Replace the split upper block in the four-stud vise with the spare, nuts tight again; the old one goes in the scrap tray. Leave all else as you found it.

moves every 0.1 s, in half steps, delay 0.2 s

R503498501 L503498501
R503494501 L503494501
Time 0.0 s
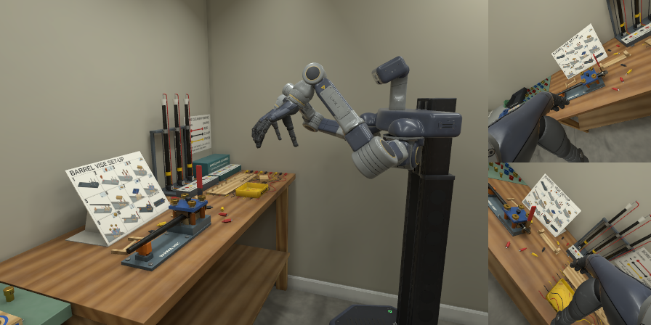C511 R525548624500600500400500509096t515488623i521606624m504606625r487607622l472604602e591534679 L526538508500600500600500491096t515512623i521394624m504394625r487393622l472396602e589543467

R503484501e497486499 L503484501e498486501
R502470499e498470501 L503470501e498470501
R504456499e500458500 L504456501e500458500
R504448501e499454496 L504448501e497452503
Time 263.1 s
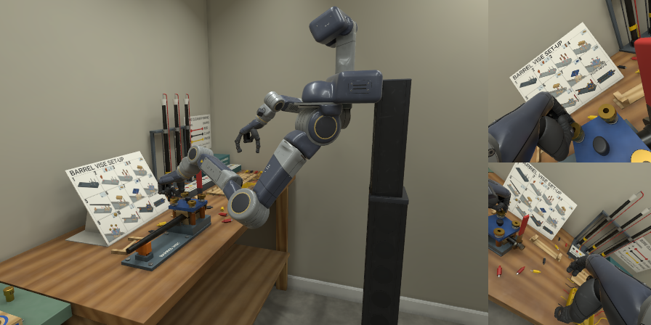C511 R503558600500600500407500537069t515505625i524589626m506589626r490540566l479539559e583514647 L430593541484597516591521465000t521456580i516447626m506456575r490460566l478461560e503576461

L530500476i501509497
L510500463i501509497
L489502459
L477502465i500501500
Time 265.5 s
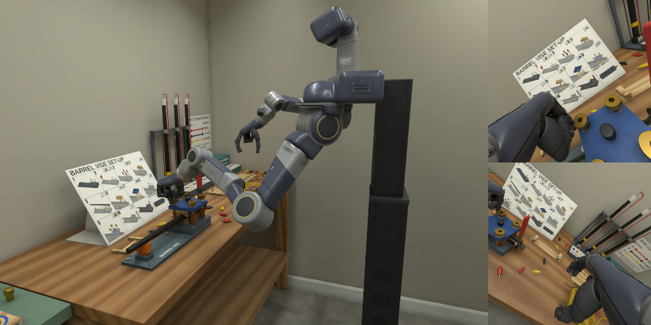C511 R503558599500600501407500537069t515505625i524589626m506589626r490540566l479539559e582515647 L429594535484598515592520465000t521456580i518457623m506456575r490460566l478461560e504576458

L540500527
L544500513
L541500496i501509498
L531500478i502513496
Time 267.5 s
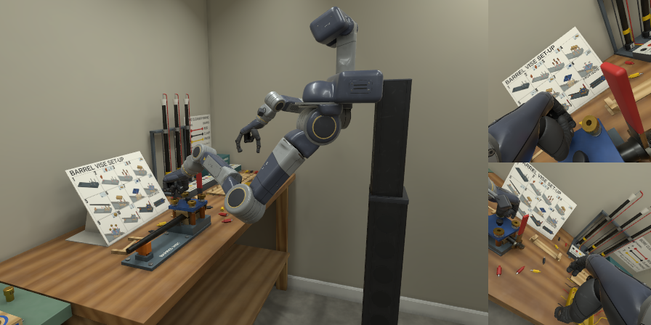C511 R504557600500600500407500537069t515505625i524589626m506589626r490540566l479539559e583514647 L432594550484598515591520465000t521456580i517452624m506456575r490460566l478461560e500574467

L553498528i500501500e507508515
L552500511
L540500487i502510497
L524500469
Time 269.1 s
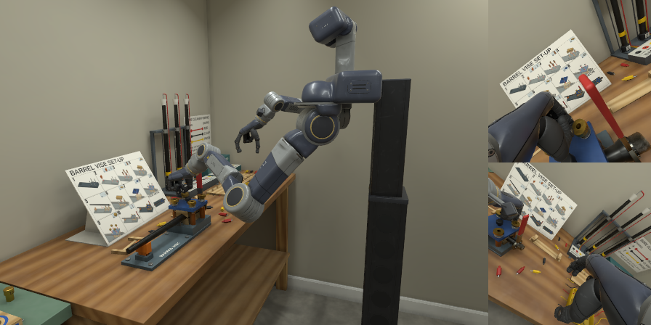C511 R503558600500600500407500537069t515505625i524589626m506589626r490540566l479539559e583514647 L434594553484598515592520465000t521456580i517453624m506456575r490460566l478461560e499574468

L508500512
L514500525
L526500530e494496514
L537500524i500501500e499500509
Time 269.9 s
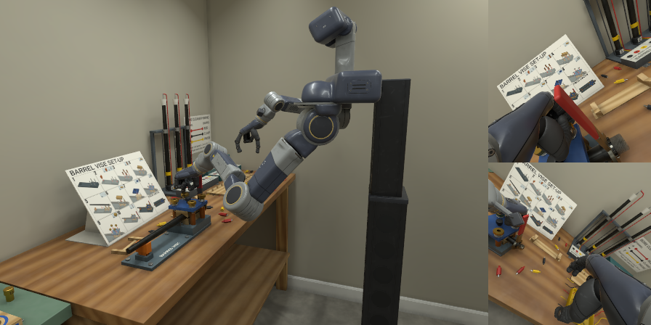C511 R503558601500600500407500537069t515505625i524589626m506589626r490540566l479539559e583514647 L441594559484597516591521465000t521456580i516442627m506456575r490460566l478461560e500575471

L489500459i501505498
L473500462
L463500476i500501500
L459500490i499496502
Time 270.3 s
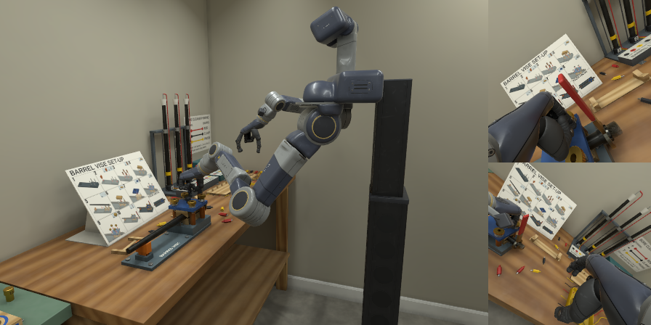C511 R504557600500600500407500537069t515505625i524589626m506589626r490540566l479539559e583514647 L444594554484597515591521465000t521456580i518455623m506456575r490460566l478461560e503577467

L464500505i498492503
L476500522
L494500535i498493503
L516500539i499496501e488490521
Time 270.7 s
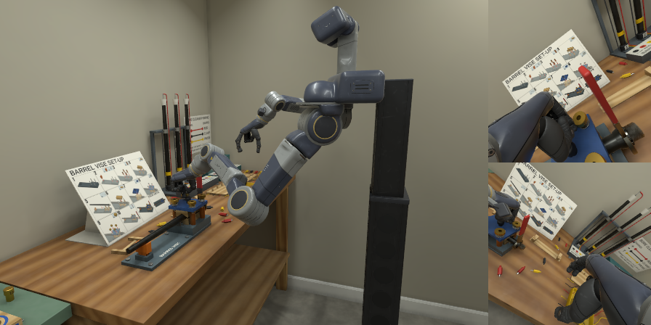C511 R504557600500600501407500537069t515505625i524589626m506589626r490540566l479539559e582515647 L438594551484598515591520465000t521457581i519460622m506456575r490460566l478461560e501576467

L533498532i500499500
L544496520i500504499
L543498503
L536500487i501510497
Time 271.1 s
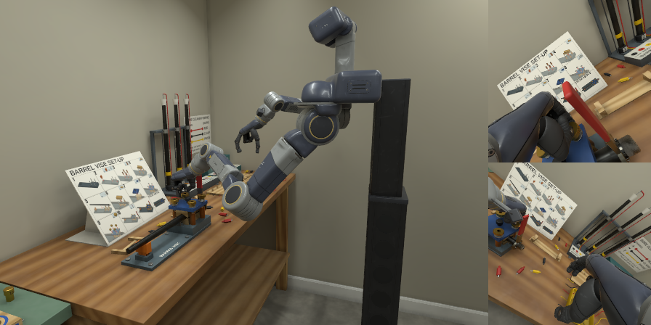C511 R503558600500600500407500537069t515505625i524589626m506589626r490540566l479539559e583514647 L437595557484598515591520465000t521456580i516446626m506456575r490460566l478461560e499574471

L518500471i502510497
L500500460i500504499
L482500462
L469502468i500499500
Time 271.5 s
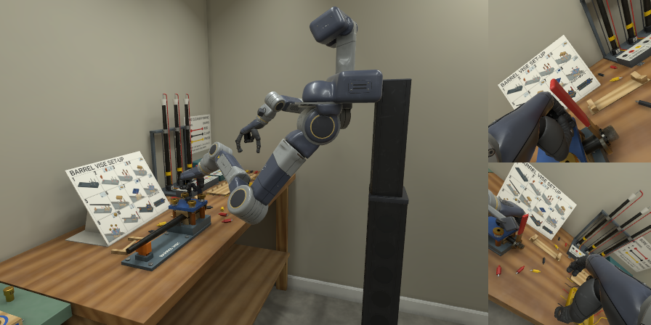C511 R504558601500600500407500537069t515505625i524589626m506589626r490540566l479539559e583514647 L445594557484597516591521465000t521456580i517452624m506456575r490460566l478461560e502577469

L460500481i499496501
L458500494
L468500512i497487506e478480509
L482500529i497485507
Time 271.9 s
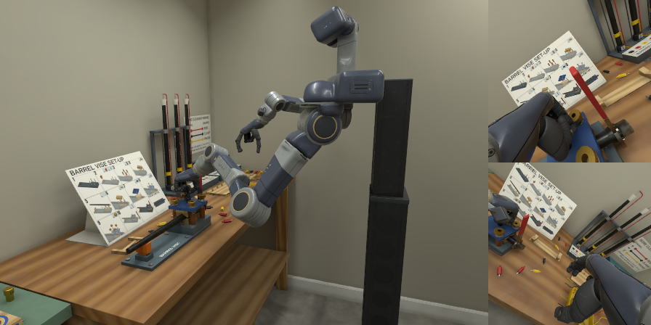C511 R504557600500600500407500537069t515505625i524589626m506589626r490540566l479539559e583514647 L440594551484598515591520465000t521456580i520464619m506456575r490460566l478461560e503577466

L503502537i497487505
L524500536i499495501
L537496526
L543496512i501506498
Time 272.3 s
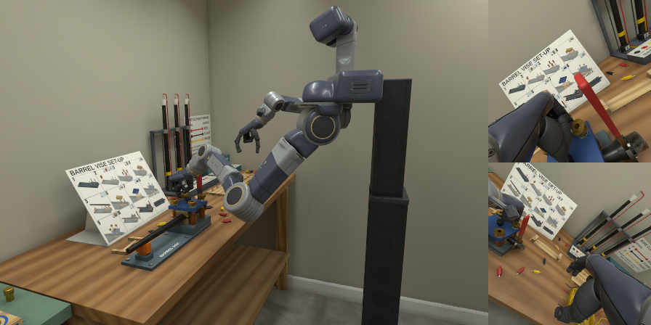C511 R503558600500600501407500537069t515505625i524589626m506589626r490540566l479539559e582514647 L435595554484598515591520465000t521456580i517450625m506456575r490460566l478461560e499574469

L538498494i501508498
L527500479i501510497
L521498473i501510497
L520498471
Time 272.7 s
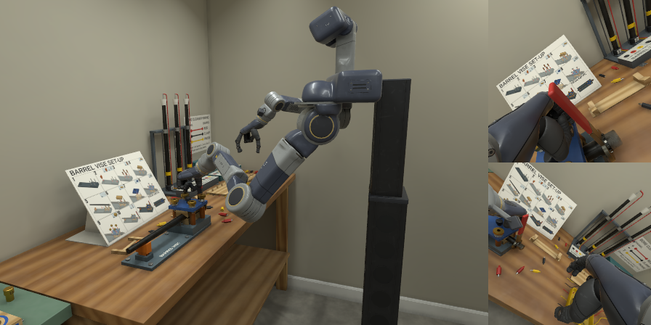C511 R504558601500600500407500537069t515505625i524589626m506589626r490540566l479539559e583514647 L443595559484597516591521465000t521456580i516444627m506456575r490460566l478461560e501576471

L528496476e512510484
L538496482
L554494485i500499501
L570496489
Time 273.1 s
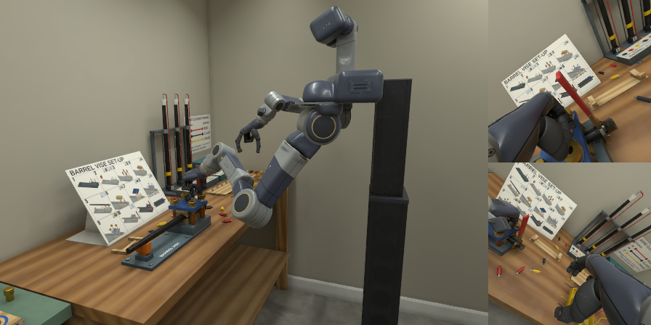C511 R504558600500600500407500537069t515505625i524589626m506589626r490540566l479539559e583514647 L448594554484597516591521465000t521456580i517453624m506456575r490460566l478461560e505579467

L560498485i500498501
L538500473i501509498
L507500462i501508497
L484500457i500505498e510500478
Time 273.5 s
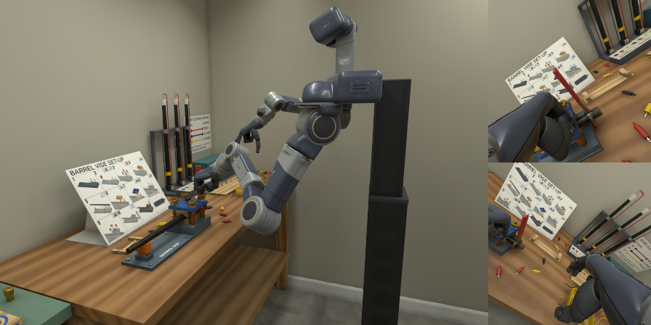C511 R504558601500600500407500537069t515505625i524589626m506589626r490540566l479539559e583515647 L461593552484597516591521465000t521456580i517445627m506456575r490460566l478461560e512584465

L470500465i500503499e498494480
L460502479
L459502496i499497502
L466500511i499495502
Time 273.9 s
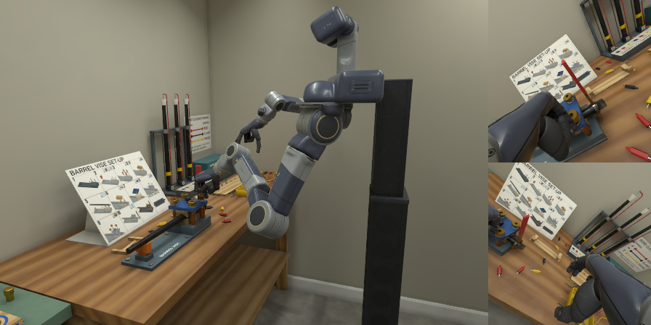C511 R504557600500600500407500537069t515505625i524589626m506589626r490540566l479539559e582514647 L461593546484597516591521465000t521456580i518458622m506456575r490460566l478461560e515585461

L481500527i498491504
L502502539i498492503
L525502540i498493502
L539500532i499499500
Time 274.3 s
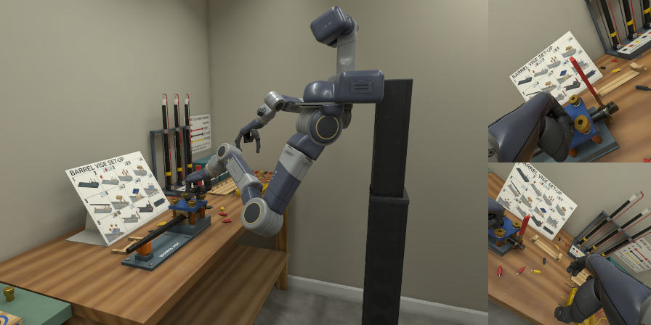C511 R503557599500600501407500537069t515505625i524589626m506589626r490540566l479539559e582515647 L453593545484598515592520466000t521457580i518456623m506456575r490460566l478461560e511582462

L545498515i500502499
L546500498e514508498
L531500478i501506499
L510500463i501507498
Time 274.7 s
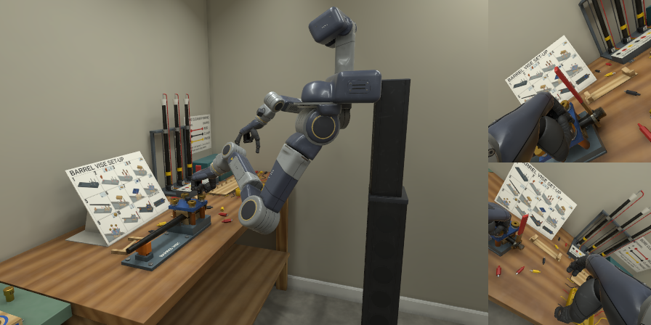C511 R503558601500600500407500537069t515505625i524589626m506589626r490540566l479539559e583514647 L458594552484597516591521465000t521456580i516442627m506456575r490460566l478461560e510583466

L487500460i500504499
L470502465i500502499
L462502478
L460502492
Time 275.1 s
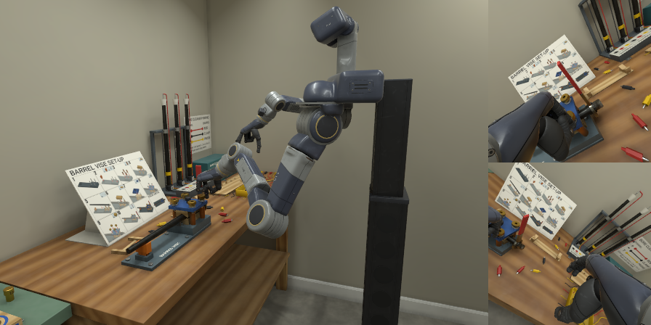C511 R504557600500600500407500537069t515505625i524589626m506589626r490540566l479539559e583514647 L462594547484597516591521465000t521456580i518455624m506456575r490460566l478461560e515585462

L468500499i498491504
Li497488505
Li498489504
Li498493502
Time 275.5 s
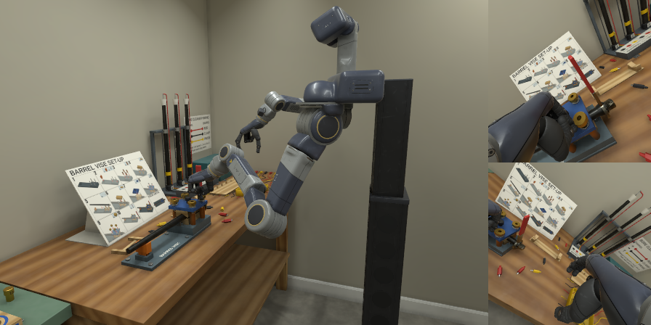C511 R504557600500600500407500537069t515505625i524589626m506589626r490540566l479539559e582514647 L455594544484597515591521465000t521456580i519460621m506456575r490460566l478461560e513584461

Li498494502
L500498508i498494502
L493500519
L500500527i500501500
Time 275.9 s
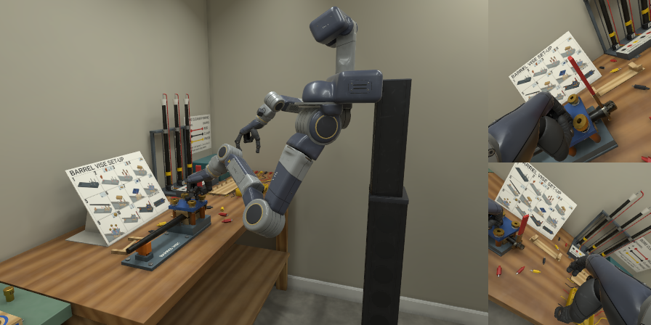C511 R504558600500600500407500537069t515505625i524589626m506589626r490540566l479539559e583514647 L454594545484598515591520465000t521456580i517448626m506456575r490460566l478461560e513584461

L516500531i501506498e484492516
L530500522i500504499
L540500513i501505499
L541498498i501508498
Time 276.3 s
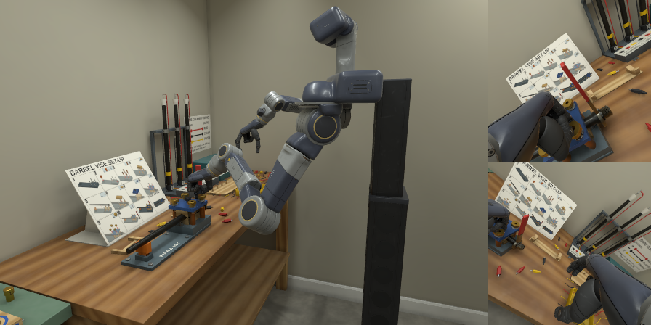C511 R503558600500600500407500537069t515505625i524589626m506589626r490540566l479539559e583514647 L454594550484598515591520465000t521456580i516445627m506456575r490460566l478461560e509582464

L534500481i502511497
L515500466i501512497
L494500456i501508498
L475500460i500506498
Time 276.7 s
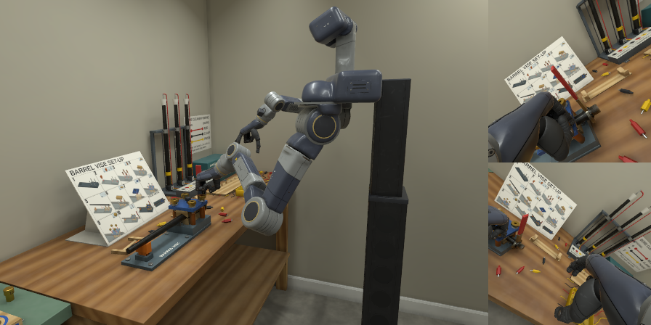C511 R504558601500600500407500537069t515505625i524589626m506589626r490540566l479539559e583514647 L462594552484597516591521464000t521456580i517446626m506456575r490460566l478461560e513584465

L464500472i500503499
L458500488e479486492
L461500504i499496502e470484499
L476500522
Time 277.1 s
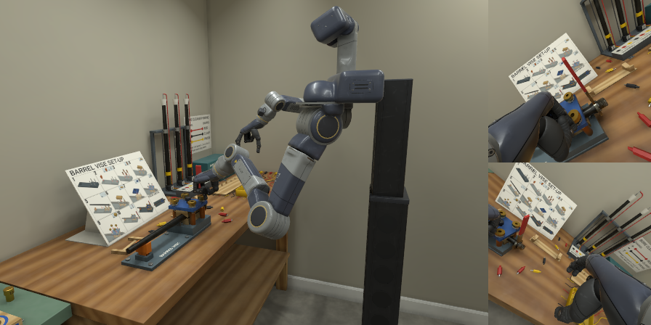C511 R504557600500600500407500537069t515505625i524589626m506589626r490540566l479539559e582514647 L460594545484597516591520465000t521457580i518459622m506456575r490460566l478461560e515585461

L494500535i499494502
L517500541i499496501
L539500536
L549500522i500501500
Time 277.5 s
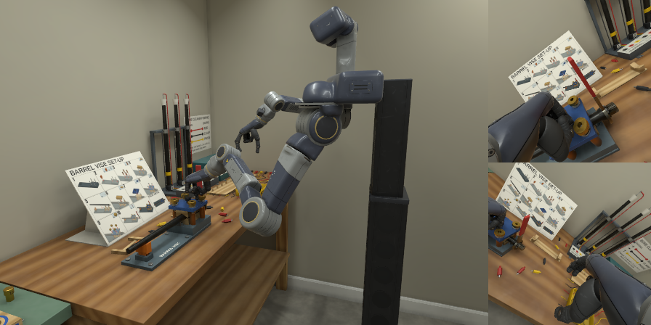C511 R503557599500600501407500537069t515505625i524589626m506589626r490540566l479539559e582515647 L452594546484598515592521466000t521457580i518455623m506456575r490460566l478461560e510582462

L552500505
L538500482
L519500467i501507498
L507498462i501507498
